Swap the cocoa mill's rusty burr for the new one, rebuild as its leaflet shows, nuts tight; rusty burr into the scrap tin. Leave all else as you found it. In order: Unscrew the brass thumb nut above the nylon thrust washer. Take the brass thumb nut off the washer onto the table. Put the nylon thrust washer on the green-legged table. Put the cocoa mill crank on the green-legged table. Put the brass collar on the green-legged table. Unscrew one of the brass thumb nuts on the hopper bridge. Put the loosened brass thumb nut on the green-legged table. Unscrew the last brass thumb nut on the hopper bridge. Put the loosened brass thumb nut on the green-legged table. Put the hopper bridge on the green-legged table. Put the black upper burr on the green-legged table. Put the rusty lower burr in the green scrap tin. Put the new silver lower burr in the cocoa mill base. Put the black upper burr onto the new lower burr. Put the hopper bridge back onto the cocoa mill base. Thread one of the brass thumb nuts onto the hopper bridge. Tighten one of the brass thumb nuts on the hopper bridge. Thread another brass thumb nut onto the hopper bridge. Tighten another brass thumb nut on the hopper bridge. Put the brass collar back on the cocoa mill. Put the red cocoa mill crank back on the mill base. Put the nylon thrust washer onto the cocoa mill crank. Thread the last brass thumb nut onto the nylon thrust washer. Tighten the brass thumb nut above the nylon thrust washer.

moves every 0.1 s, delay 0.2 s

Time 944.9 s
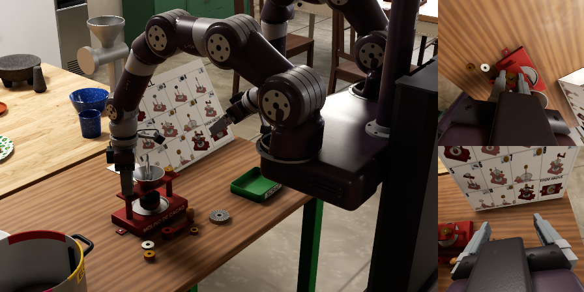C527 R502688651442571541558500581094e542579622 L440703580500600499479501598025e475590555

L501499498500442500500
L501499498500442500500
L501499498500442500500
L501498498500442500500
L501497498500442500500
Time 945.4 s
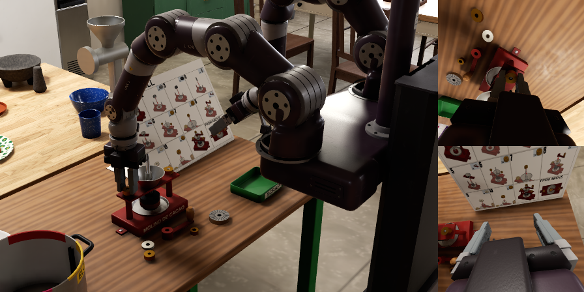C527 R502688651442571541558500581094e542579622 L440703580500600500403500524025e475590555

L501497498500446500500
L501498498499466500500
L501499498499488500500
hold
hold
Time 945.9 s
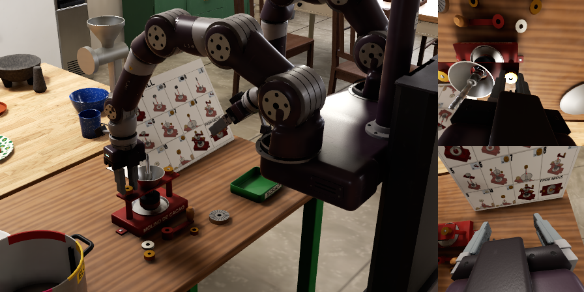C527 R502688651442571541558500581094e542579622 L440703580500600500425500434025e475590555

L501494498
L502488498
L502485498
L502485498
L500489500
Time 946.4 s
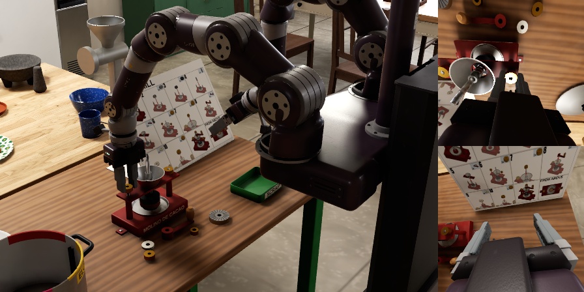C527 R502688651442571541558500581094e542579622 L440700580500600500426500432025e476588555

hold
hold
hold
hold
hold
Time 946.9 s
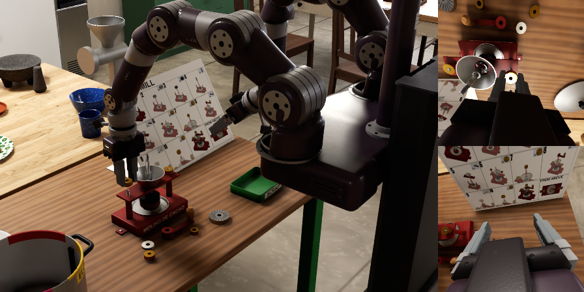C527 R502688651442571541558500581094e542579622 L440697580500600500426500433025e476585554

L508500493500516500500
L513501486500533500500
L514504481500543500500
L512507479500548500500
L509510477500550500500
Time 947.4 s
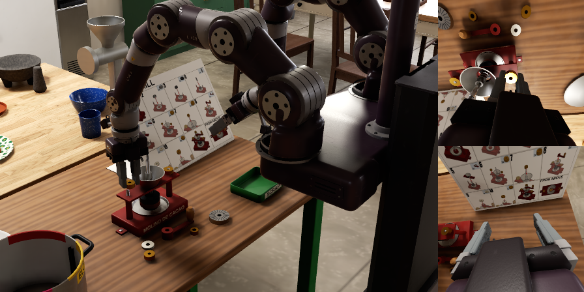C527 R502688651442571541558500581094e542579622 L443697577500600500412500453025e477583553

L506513477500551500500
L503515477500551500500
Re501500500 L501516477500551500500e488510492
L499518477499551500500
L497519477499552500500
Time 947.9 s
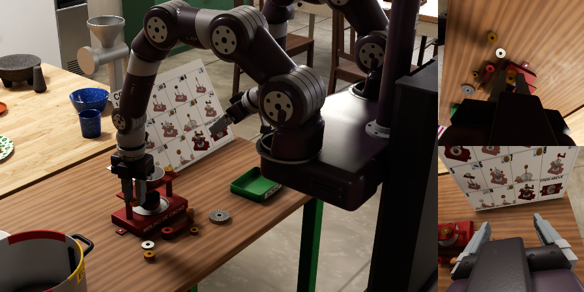C527 R502688651442571541558500581094e542579622 L447704565500600500411500546025e475584548

L497520476500552500500
L497519476500551501500
L497519477500551501500
L496519477500551500500
L497520478500548500500
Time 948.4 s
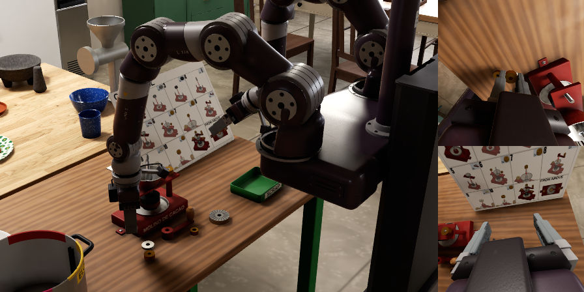C527 R502688651442571541558500581094e542579622 L446715552500600500489500599025e469592542

L498521481500542501500
L499519489500525501500
L500515496
L501509500
L502504501
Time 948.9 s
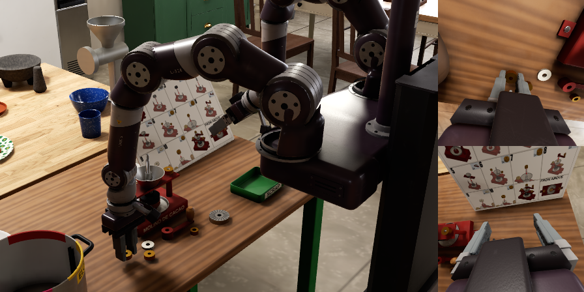C527 R502688650442571541558500581094e542579622 L444727542500600500563500578025e465603535

L501501501
L501501500500501500500
hold
hold
L500499500
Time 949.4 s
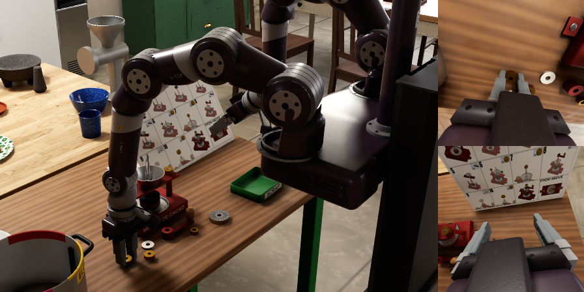C527 R502688651442571541558500581094e542579622 L444729542500600500564500577025e464605535

hold
hold
hold
L502499500500500500513
hold
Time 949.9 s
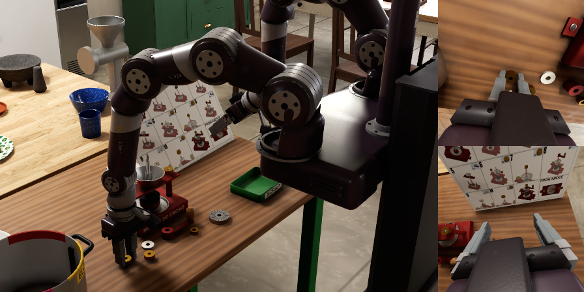C527 R502688651442571541558500581094e542579622 L444729542500600500564500577025e464605535

hold
hold
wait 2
L501491500500503501500
L503481502500508501495
L509475511500524500500
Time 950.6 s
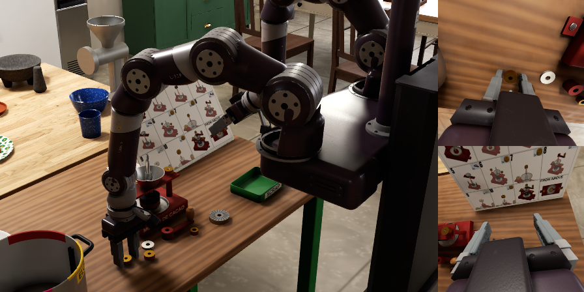C527 R502688651442571541558500581094e542579622 L444729542500600500565500576038e464605535

L516473521500541499500
L523475530500548500500
L528478537500551500500
L530481540500551499500
L530482540500550499500
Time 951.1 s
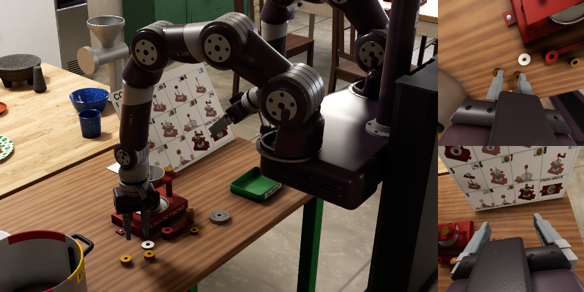C527 R502688651442571541558500581094e542579622 L451716553499600500598501522033e469593542

L530482540500550500500
L530483540500550500500
L530483540500550499500
L529482541500551499500
L523484541500552499500
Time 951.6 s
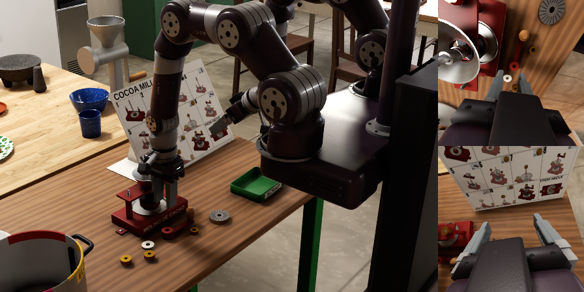C527 R502688651442571541558500581094e542579622 L467706575499600500574500432033e483583558

L515486542501553499500
L503489540501553499500
L492491538501552499500
L484494532500545500500
L480497526501537500500
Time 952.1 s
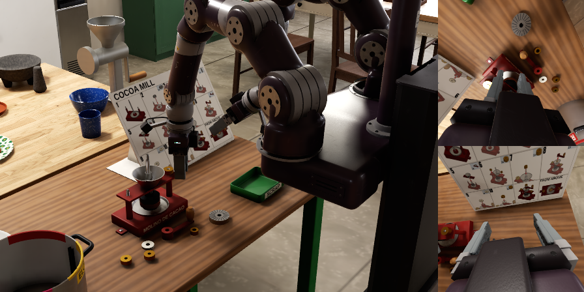C527 R502688651442571541558500581094e542579622 L473699598500600500482500402033e494580569

L482499518501527500500
L487499511501517500500
L494499505501508500500
hold
hold
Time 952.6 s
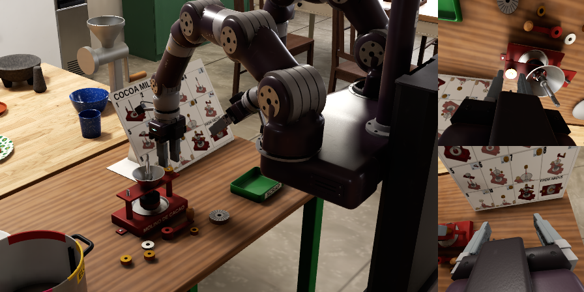C527 R502688651442571541558500581094e542579622 L464698609501600500434500425033e492587572

hold
hold
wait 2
L500503499
L500507499
L500509499
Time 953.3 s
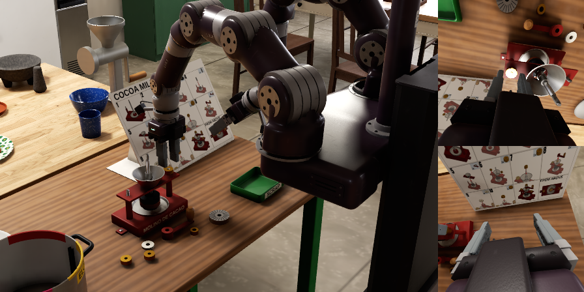C527 R502688651442571541558500581094e542579622 L464698609501600500433500425033e492588572

L500509499
L500508499
L500507499
L501504499
hold
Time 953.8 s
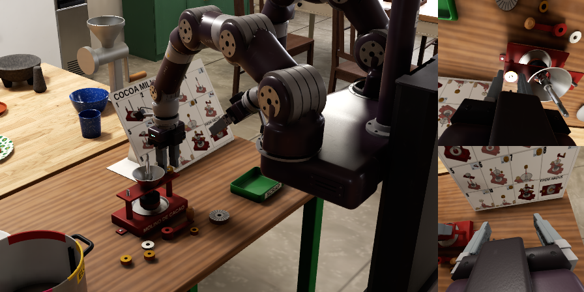C527 R502688651442571541558500581094e542579622 L464703609501600500433500425033e491592573

hold
hold
L500499499500477500482
L500499499500454500500
L501499499500447500500
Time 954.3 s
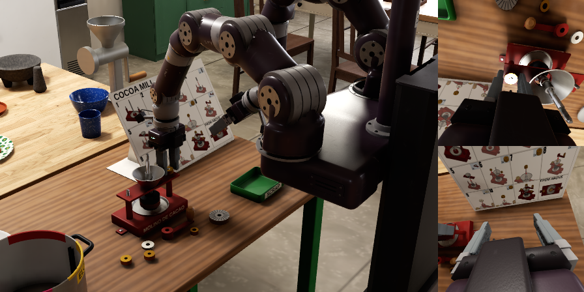C527 R502688651442571541558500581094e542579622 L464704609501600500437500422033e491593573

L501499499500446500500
L501499499500445500500
L501499499500446500500
L501499499500446500500
L501499499500445500500
